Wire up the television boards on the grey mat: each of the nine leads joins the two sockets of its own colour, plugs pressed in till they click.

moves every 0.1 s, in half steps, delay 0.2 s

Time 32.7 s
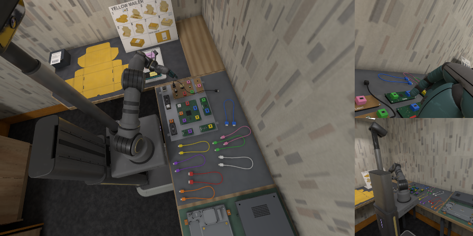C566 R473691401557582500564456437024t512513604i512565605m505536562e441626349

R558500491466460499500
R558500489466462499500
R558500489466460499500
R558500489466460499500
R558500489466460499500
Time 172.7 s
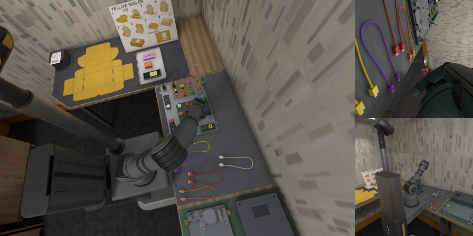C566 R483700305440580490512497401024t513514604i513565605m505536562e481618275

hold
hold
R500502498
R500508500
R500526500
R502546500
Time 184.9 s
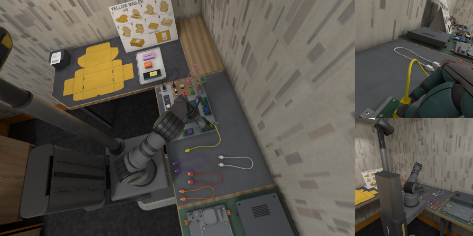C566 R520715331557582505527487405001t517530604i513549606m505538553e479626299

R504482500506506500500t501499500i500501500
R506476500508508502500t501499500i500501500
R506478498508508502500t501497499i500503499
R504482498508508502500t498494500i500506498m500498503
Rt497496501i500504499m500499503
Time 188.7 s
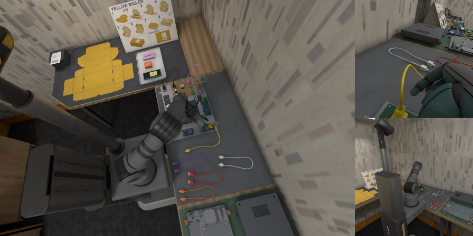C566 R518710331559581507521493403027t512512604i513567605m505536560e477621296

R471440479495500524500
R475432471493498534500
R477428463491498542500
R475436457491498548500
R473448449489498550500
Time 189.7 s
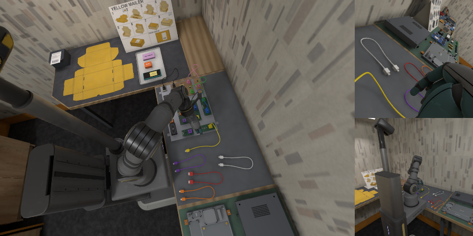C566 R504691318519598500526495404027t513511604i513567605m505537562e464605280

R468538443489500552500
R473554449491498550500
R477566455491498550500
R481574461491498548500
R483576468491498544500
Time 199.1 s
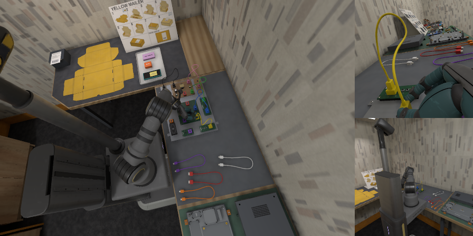C566 R502713346586550498504491400003t515527604i516548605m506538553e466637320

R508504500491492534500
R502506498491496534500
R496506498493500534500
R494506498493500536500
R496506498493500534500
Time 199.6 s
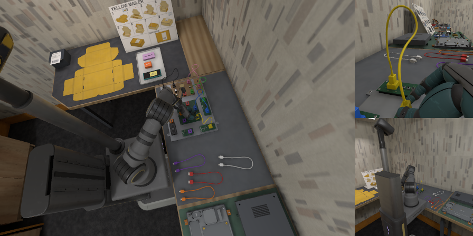C566 R503713346574567500513486402002t515528604i514548605m506538553e469633316

R502506498495500526500t497521491i504475488
R508508500
hold
hold
hold
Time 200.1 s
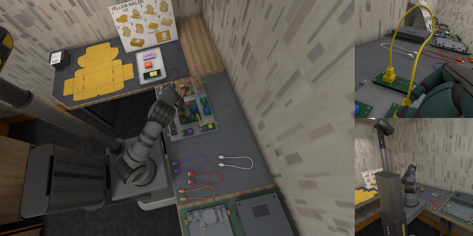C566 R502714346561579497515484402002t516529604i514549606m506538552e471632313

hold
R504510500t497525489i504471484
R506512500500500504500t498528486i506469481
R504512498t498529485i506468480
R498514498
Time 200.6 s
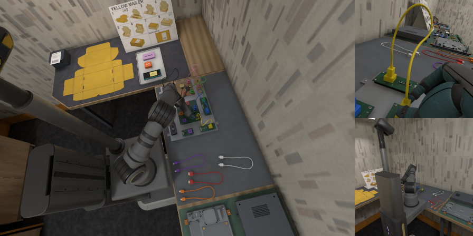C566 R502714346560580497515485402002t516529604i514549606m506538552e471632313

R494516498
hold
R500514500
R504514500
hold
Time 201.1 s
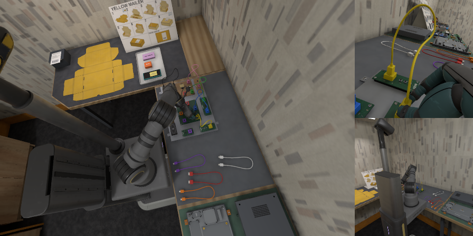C566 R502715346560580496515485402001t516529603i513549605m506538552e471632314

R504514500t497528486
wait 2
R502504498t497521491i505474487
R500494498500500500500t499507498i502491497
R496490498t500499500i500501500
R492488500t500499500
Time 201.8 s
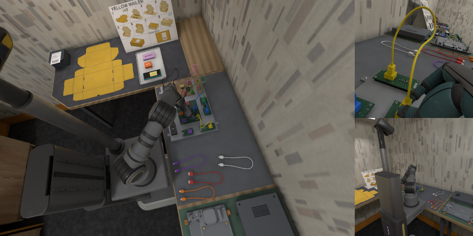C566 R502715346560580496515484402001t516530603i513549605m506538552e471633314

R484484500t500499500i499501500
R474476499t500498499i499501499
R468464501t500495500i500505499m500500501
R466448501t498489500i500512499m500500502
R472426499t498489501m500499506
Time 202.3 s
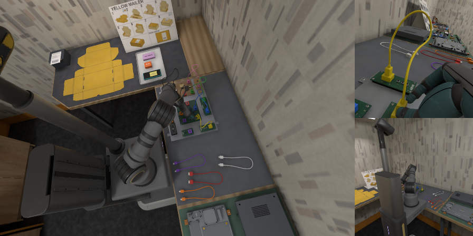C566 R500713346560580496515484402005t516527604i513552606m506538552e470631313

R480406499t498492501m500500505
R490384498t498496501m500500505
R496370498m500500505
R500370498t499499500
R500380498e461446463
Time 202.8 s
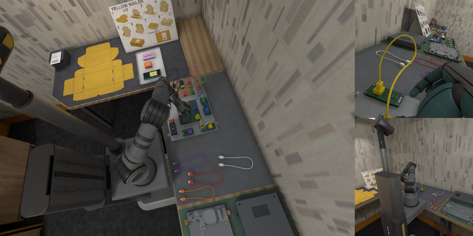C566 R495698347560580497515485402023t514515604i513564605m506537558e466622309

R500406498e465458473
R500432498
R502460498
hold
hold
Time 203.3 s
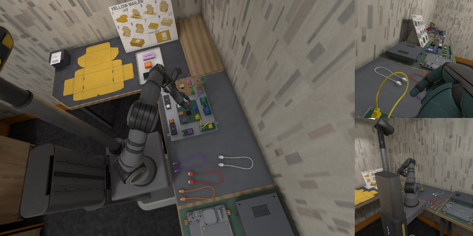C566 R494677347560580497515485402023t513514604i513564605m506537562e460612302

hold
hold
B496501500
B485504500
B470507500
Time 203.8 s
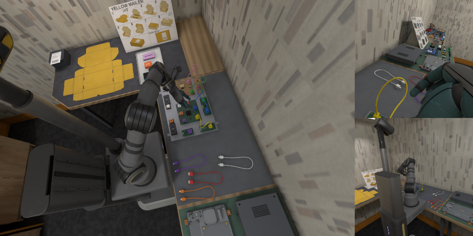C566 R495674347560580496515484402024t513514604i513564605m506537562e459611302

B457511499
B448513499
B444514499
B446513500
B454511500
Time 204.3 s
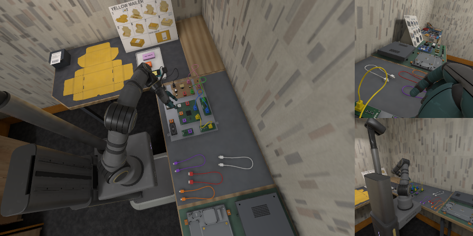C566 R475674347560580496515484402024t513514604i513564605m506537562e442611302

B466508500
B482504500
hold
hold
R502500498
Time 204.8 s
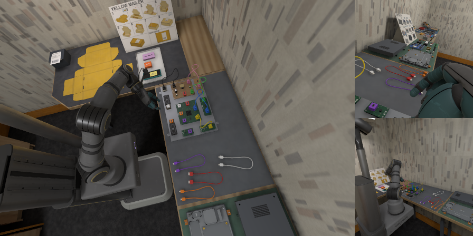C566 R456674347560580496515484402024t513514604i513564605m506537562e420611302

hold
hold
hold
hold
R504496492500500502500
R508496482500502506500
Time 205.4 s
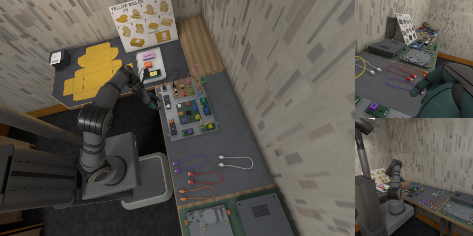C566 R456674347560580496515484402024t513514604i513564605m506537562e421611302

R519496460502502514500
R530500439501504522500
R542506413501506532500
R551512393501508542500
R557520379501508546500
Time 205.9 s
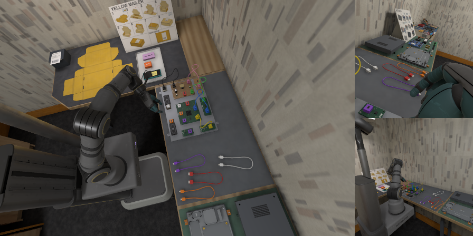C566 R459674341553585496515486402024t513514604i513564605m506537562e420609298

R561524374501510548500
R561526372501510550500
R563526372503510550500
R563526372503510550500
R563526372503508548500
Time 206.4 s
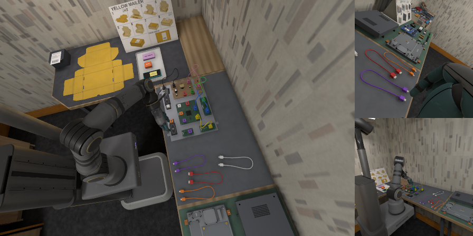C566 R469679317524597494512491401024t513514604i513564605m506537562e419603285

R561528370501508548500
R561530370501508548500
R561530370501508550500
R561532372501508550500
R561538374501510550500
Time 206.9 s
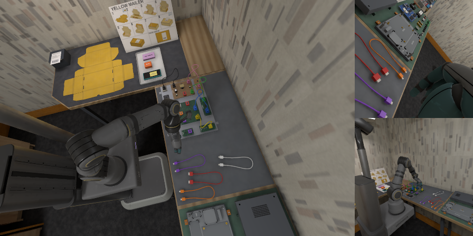C566 R480685292490599495508496400024t513514604i513564605m506537562e425604276

R557546379501510548500
R553564391501510548500
R547580403501508548500
R538594419501508544500
R532602435501506540500
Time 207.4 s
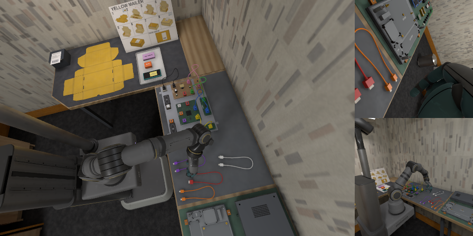C566 R491693269457590498503499400024t513514604i513564605m506537562e440615269

R521594453501506530500
R515582468501504522500
R509558480
R504538490500500506500
hold
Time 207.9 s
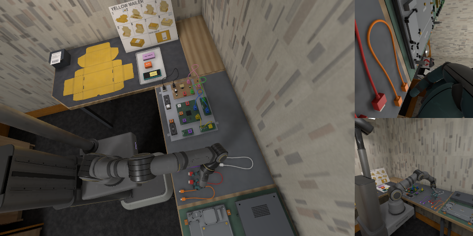C566 R495711258436577501498500400024t513514604i513564605m506537562e455637267

hold
R500502500
hold
hold
R494518500500498498500t500505500i500496500
R490536502
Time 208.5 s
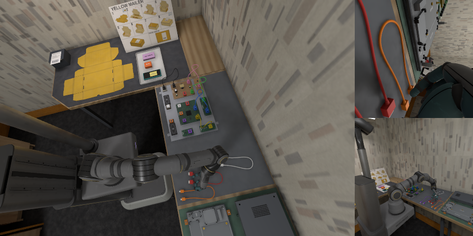C566 R496715257435576501499500400024t513514604i513564605m506537562e456641267

R490544502t500505500i500496500
R492538500t500504500i500496500
R494524500t500504500
R498512498502500498500t500504500i500497500
Rt500504500i500496500
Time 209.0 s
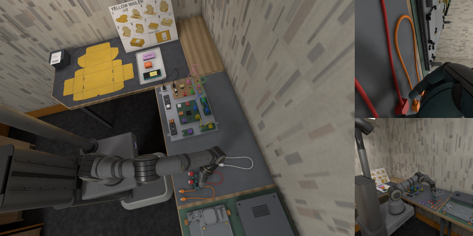C566 R494721257436577500499500400015t513520605i513559605m506537562e457643267

R500500500t500504500
R500500500500500500500t500504500i500496500
Rt500505500i500496500
Rt500501500i500501500
Rt501505499i501496499
Rt501510497i501491497m500500497
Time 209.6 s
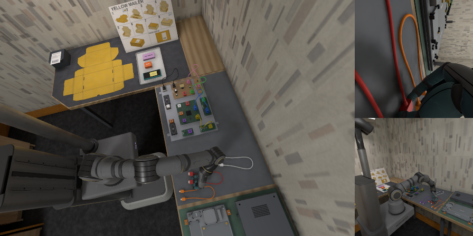C566 R494722257436577501499500400009t512525605i513555605m506537562e457643266

Rt502512496i502488497
R500496498
R500488498t501508498i501492498m500500497
R498474500t500505499i500495499
R498452502498498496500m500500497
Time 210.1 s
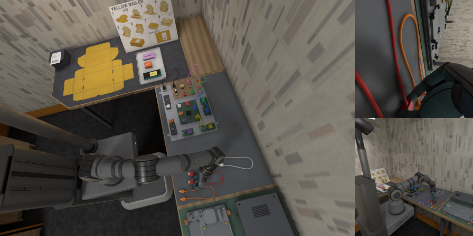C566 R494722257436577500499500400006t513526604i513554605m506537559e457643266

R494428506494498492500t501505499
R492402510490496486500m500500498
R486384516487494480500
R481368520483492474500
R479360521481490469500
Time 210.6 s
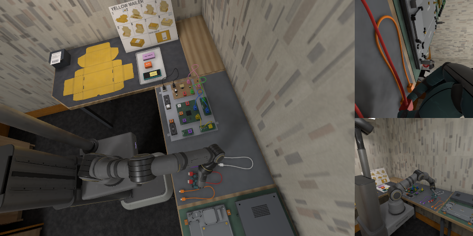C566 R494712258439579498500498400007t513526605i513554605m506537556e454635266

R477356521481490467500t500506498
R477356523483490468500t500508498i501493498
R475356527485490466500t500509498i501492498m500500499
R473358535487490466500t501510497i502490497m500500498
R471360543489490464500t501508498i502492498
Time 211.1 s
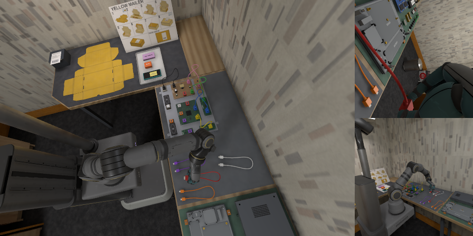C566 R490685261457589485505485401007t513526604i513554605m506537555e440615269

R471372553491490464500t501507498i501493498
R468390561493492464500t500505499i500495499
R468416569495492464500m500500501
R466442577495490464500t501505499
R468464583497490464500m500500502
